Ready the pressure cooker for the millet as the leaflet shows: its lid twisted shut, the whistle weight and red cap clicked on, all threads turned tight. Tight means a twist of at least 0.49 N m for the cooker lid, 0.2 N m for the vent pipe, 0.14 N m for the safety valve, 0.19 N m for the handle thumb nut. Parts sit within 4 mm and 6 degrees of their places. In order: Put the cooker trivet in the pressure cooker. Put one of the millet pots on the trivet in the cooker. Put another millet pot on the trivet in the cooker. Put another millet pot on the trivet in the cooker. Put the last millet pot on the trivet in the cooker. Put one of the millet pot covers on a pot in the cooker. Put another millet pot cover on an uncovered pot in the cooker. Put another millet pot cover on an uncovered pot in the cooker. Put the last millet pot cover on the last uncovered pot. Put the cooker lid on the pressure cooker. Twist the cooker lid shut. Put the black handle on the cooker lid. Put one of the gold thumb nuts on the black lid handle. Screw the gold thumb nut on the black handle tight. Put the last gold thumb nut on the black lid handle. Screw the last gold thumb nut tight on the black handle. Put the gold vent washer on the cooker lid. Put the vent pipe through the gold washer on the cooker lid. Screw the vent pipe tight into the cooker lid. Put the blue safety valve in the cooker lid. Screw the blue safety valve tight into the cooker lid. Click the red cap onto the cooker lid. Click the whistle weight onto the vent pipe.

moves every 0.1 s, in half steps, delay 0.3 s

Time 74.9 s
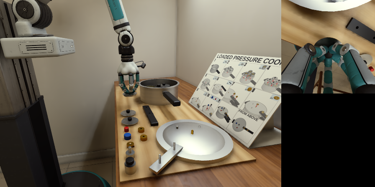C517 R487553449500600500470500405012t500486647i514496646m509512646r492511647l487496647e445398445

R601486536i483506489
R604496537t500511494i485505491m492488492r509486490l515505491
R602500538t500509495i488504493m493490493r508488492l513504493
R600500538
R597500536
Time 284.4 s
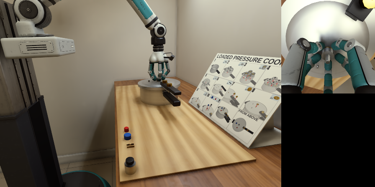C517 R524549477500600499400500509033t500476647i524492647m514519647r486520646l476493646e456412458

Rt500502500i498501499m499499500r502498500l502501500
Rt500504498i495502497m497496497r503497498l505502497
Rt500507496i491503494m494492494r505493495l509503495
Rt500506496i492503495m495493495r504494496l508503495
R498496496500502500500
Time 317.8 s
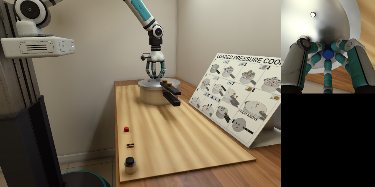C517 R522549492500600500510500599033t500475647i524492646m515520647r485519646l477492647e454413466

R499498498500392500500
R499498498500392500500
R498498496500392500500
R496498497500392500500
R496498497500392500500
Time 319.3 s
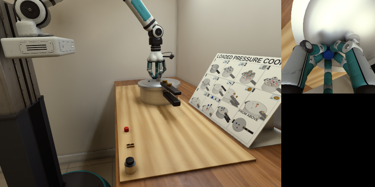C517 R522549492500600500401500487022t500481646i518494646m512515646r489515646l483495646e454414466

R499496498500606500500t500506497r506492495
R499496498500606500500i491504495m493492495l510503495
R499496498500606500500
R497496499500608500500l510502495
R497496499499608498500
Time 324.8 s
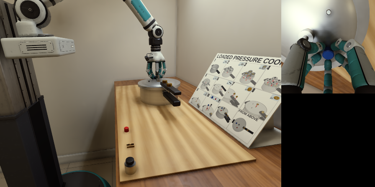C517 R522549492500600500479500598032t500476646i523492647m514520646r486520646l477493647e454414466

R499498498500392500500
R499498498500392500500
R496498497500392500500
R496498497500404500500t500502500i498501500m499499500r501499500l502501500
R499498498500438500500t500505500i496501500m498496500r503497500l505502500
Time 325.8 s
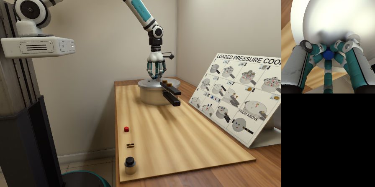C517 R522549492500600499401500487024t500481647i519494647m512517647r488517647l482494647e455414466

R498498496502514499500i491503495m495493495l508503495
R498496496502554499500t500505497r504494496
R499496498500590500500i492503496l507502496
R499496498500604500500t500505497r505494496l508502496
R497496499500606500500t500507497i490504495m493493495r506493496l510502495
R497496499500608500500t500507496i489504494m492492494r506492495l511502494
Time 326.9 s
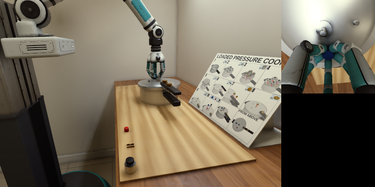C517 R522550491500600500455500590021t500482646i517494646m512515646r489515646l483495646e455414466

R499494498502608499500
R499494498500608500500
R499496498500608500500
R499494498502606499500
R499494498502606499500
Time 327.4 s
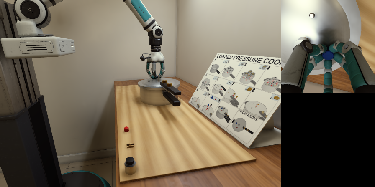C517 R521550491500600500550500586021t500482646i517494646m512515646r489515646l483494646e455414466

R499494498500608500500
R499494498500608500500
R499494498500608500500
R499494498500608500500
R499494498499606498500
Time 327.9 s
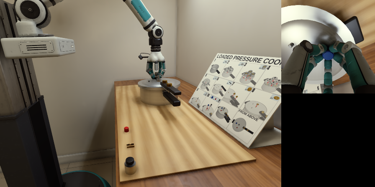C517 R521550491500600500600500506021t500482646i517494646m511515645r489515646l483494646e455414466

R499494498499606498500
R499494498502608499500
R499494498502608499500
R499494498500608500500
R499494498500606500500
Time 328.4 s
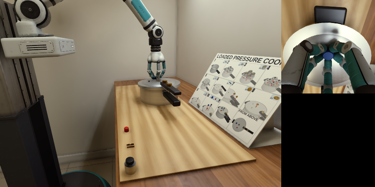C517 R521550492500600499560500420021t500482646i517494646m511515645r489515646l483494646e455414466

R499494498500606500500
R499494498499608498500
R499494498499608498500
R498494496500604500500t500506497i491504495m494494496r506493495l510502495
R498494496502568499500t500502499i496502498m497497498r502497498l504501498
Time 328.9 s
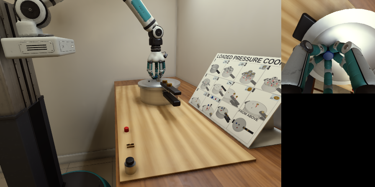C517 R522550492500600500457500410021t500482646i517494646m511515646r489515646l483494646e455414466

R499494498500522500500t500499500i500499500m500500499r499500500l499500500
R499496498500488500500i501500500m501500500
R497498499500468500500t500499500i501500500m501500500r500501500
R496498497500440500500t500499500m501500500l500499500
R496498497500414500500t500497500i502499500m501502500r500502500l498499500
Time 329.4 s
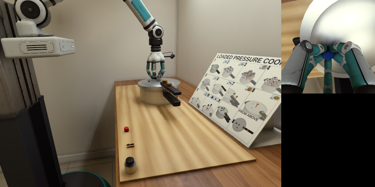C517 R522549492500600500421500439024t500481646i518494647m512516646r487516646l481494646e455414466

R498498496500400500500i502498499m501502499r499502499l497499499
R498498496500396500500
R498498496500396500500t500499500i503499500m501501500r499501500l498500500
R496498497500396500500t500499501m501501501l498500501
R497498499500396500500t500498501r499501501
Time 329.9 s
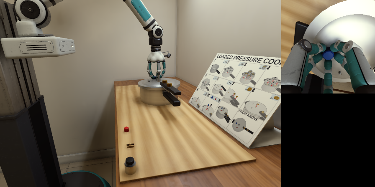C517 R522549492500600500477500403029t500478646i520493646m513518645r487518646l479493646e455414466

R499498498501396502500
R499500498501396502500
R498500496500396500500l500499500
R498498496500396500500
R498496496500400500500t500501500r501500500l501500500
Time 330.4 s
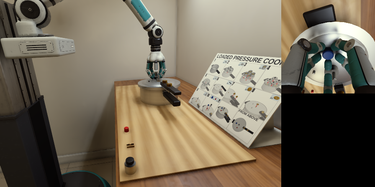C517 R522549492500600500566500425032t500476647i522492646m514519646r485518646l477493647e455414466

R499496498500428500500t500505500i497501500m498497500r503497500l504502500
R497498499500462500500i496502500m497497500l505502500
Rt500505500m497497500r503497500
Rt500504500i496502500m497496500r503496500l504501500
Rt500502499i499500499m499499499r501498499l503501499
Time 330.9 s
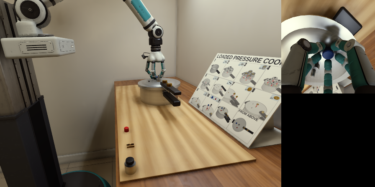C517 R522549491500600499600500496029t500478647i522493646m514518646r487518646l479493647e455414466

Rt500505497i495502497m497495497r503495497l507502496
Rt500506496i493502496m496494496r504493495l509503495
hold
Rl508502496
hold
R500496500r504494497
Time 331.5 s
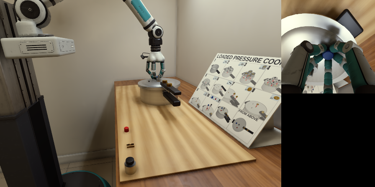C517 R521550492500600499600500498022t500481646i518494645m511515646r489515646l482494646e455414466

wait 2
R499496498502538499500t500507497i493503497m496494497r505493496l510503495
R499496498502580499500t500508496i492503496m495493495r506492495l512503494
R499496498500598500500i491503495m494493495r506491494
R500496500500598500500
R500496500500596500500
R499496498502598499500i492503496r505491495
R499496498501598497500
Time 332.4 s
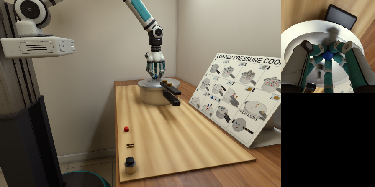C517 R522550492500600499584500446021t500482646i517494645m511515645r490516646l482495646e455414466

R499496498499598498500
R499496498500598500500
R499496498502598499500i492504495r504489494l512502493
R499496498502598499500i493506495m492494495r503488494l512500493
R499496498500598500500
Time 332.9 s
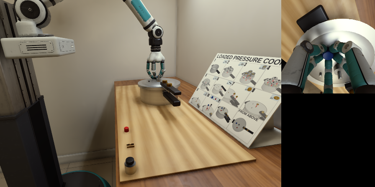C517 R522550492500600499511499401021t500482646i517493645m512514645r490516646l482495646e455414466

R499496498500598500500i494509496m489496495r500486494l514495494
R499496498500592500500t500505497i495505497m493496497r500490496l510495496
R499496498500556500500t500502499i499502499m497500499r500496499l504498499
R499496498500512500500t500499500i501500500m499501500r500501500l499500500
R499498498500482500500m499502500
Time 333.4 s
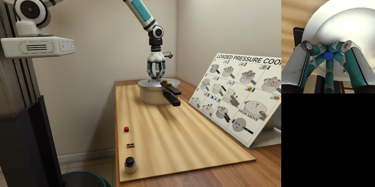C517 R522550492500600500430500429021t500482646i516492645m514512645r492518645l482499645e455414466

R497498499500466500500t500499500i501501500m499502500r499500500l499500500
R497498499500450500500t500499500i501500500r499500500
R496498497500436500500t500497500i503499500m500502500r498501500l497499500
R498500496500428500500m501502499r498501499l498499500
R498498496500430500500t500501501i502503502m497502501r497497501l502496501
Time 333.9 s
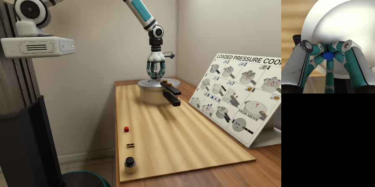C517 R522549492500600500432500427025t500481646i517491645m516514646r491520646l480498646e455414466

R499498498500452500500t500504501i499504502m496500501r499495501l505496501
R499498498502478499500r499496501
R498498496502492499500t500503500i496502500m496497500l504500500
R498498496t500502499i496501498m498498499r502496498l504501498
Rt500506496i493502495m495494496r505492495l509503495
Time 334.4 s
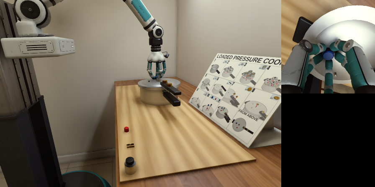C517 R522550492500600500479500402024t500482647i519494647m513517647r488518647l481494647e455414466

Ri493502495r506492495
R499498498500504500500t500507496i492503495m495493495r506491495l510504494
R499496498500516500500i491503496m494492495r506491495l511504494
R499496498500530500500
R499496498500536500500t500507496
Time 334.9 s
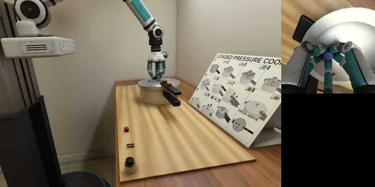C517 R522550492500600500480500402022t500482646i517494646m512515646r489516646l482494647e455414466

R499496498500538500500t500508496i491504495m492493495r505489494l512502494
R499496498500538500500t500509495i490506493m490492493r505487493l514501492
R499496498500536500500t500510495i488507493m488491492r506485492l516500491
R499496498500524500500i489509493m487491492r505484492l517499491
Rt500510495m486492492l517498491
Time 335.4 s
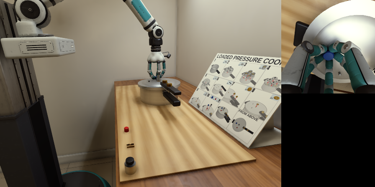C517 R522550492500600500454500411022t500483646i516492646m514514646r491518646l482497646e455414466

Ri489510493m485493492r503483492l517497491
hold
Rt500508496i491506495m488495494r502487494l513497494
Rt500503498i497503498m496498498r501495498l505499498
Rt500499500i501500500m501500500r500501500l499500500
Rm500501500
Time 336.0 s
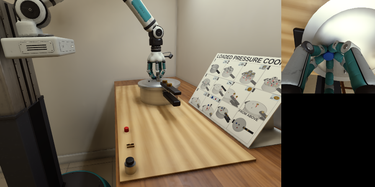C517 R522550492500600500442499418023t500483646i516491646m515513646r492519646l481498646e455414466

Rt500499500i501500500m500501500r499500500
Rt500499500i501500500l500499500
R496498497t500497500i503499500m501502500r498501500l498498500
Rt500496500i504499500m502503499r497502499l496498499
Rl497498499
Rt500497500i503500500m500503500r497501500l498498500
R498494496i502501500m499502501r498499501l499498501
R498472496
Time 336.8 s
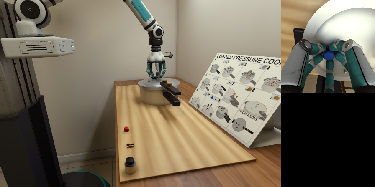C517 R522549492500600500442499419030t500478646i520490646m517516645r489521646l477496645e455414466

R498446496i501501501m499501501r499499501l500498501
R496430497t500499501i501501501m499501501r499499500
R495428489t500500501m498501501r499498500l501499500
R485450459t500502499i497502498m496497498r502495498l505501498
R472478423t500501500i500501500m499500500r500499500l501500500
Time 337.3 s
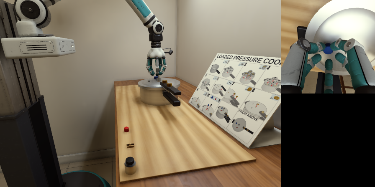C517 R522540492500600500442500419032t500476646i523491646m515519646r487521647l476493647e451409465

R460504393500500500500
R456518379i501500501
R454528376
R455532378
R453536378500498500500
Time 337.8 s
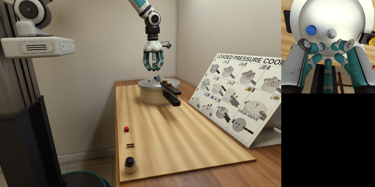C517 R514536471500600500442500419030t500477647i522493646m514519647r487519646l478493647e446399454

R453538378
R453540378
R456542379
R456544379
R454544380
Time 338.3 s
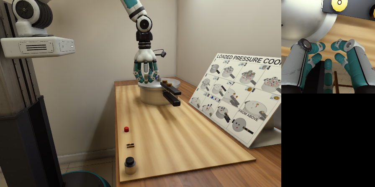C517 R501547436500600501443500418031t500477647i522493647m514519647r487519647l478493647e446398439

R455544382
R455544382
R456542386
R459540391
R467532414
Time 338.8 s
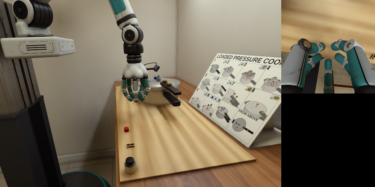C517 R490558407500600501443501418031t500477647i522493647m514519647r487519647l478493647e448404420

R476522441
R488510470
R495502489
R497498499
hold
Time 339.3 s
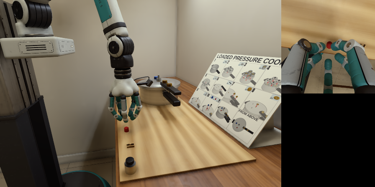C517 R483566387500600501443500418031t500477647i522493647m514519647r487519647l478493647e448410406

hold
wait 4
R496498502
hold
hold
hold
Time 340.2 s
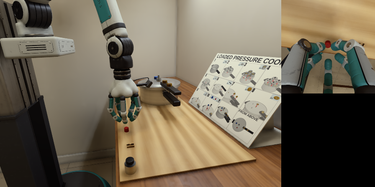C517 R483566387500600500443500418031t500477647i522493647m514519647r487519647l478493647e448410406

R498526501t500501499i499500499m499499499r501499499l502500499
R498550501500498500500t500505498i494502497m496495497r503495497l506502497
R498550501t500501500i499500500m499499500r500499500l501500500
R500534500t500503501i497501501m498497501r501497501l503501501
R498518501t500503502r501499502
R498506501t500504501i497501501m498497501r502497501l504501501
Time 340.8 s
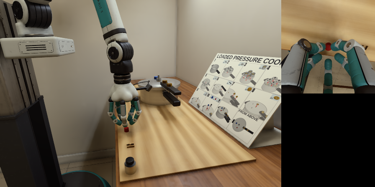C517 R483573387500600500443500418025t500479646i520493645m512517645r488517645l481494645e452416404

Rt500506500i495502500m497496500r503496500l505501500
Rt500506500i495502500m497495500r503495500l505502500
Rt500506499i495502499m496495499r504495499l506502499
Rt500501499i494502499m499499499r501499499l506502499
R498496501t500504498i497501499m497497498r502497498l503501498
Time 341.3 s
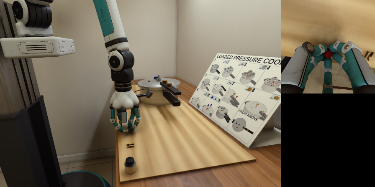C517 R483576387500600500443500418017t500484647i517495647m510514647r490514647l484495647e453418403

R497474504t500507496i493502496m495492495r505493495l507502495
R502450513t500510495i489503493m492488493r508489493l511504493
R512440543t500511494i488504492m491487491r509487492l513504492
R521444576t500510495m491488492r508488493
R528448600
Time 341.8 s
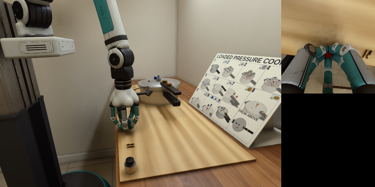C517 R484570389500600500443500418013t500486647i514496646m509512647r491512647l486496646e451414405

R529452608
R530454610
R530454610
R529454608
R531456607
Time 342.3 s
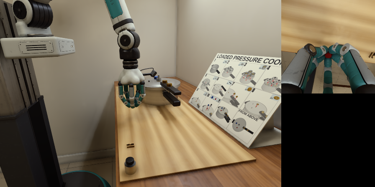C517 R491558413500600499443499418013t500487647i513496646m508512647r491512647l486496646e449403424

R532456609
R532458609
R530464610m493487492r509489492l512505493
R533468611
R533472611
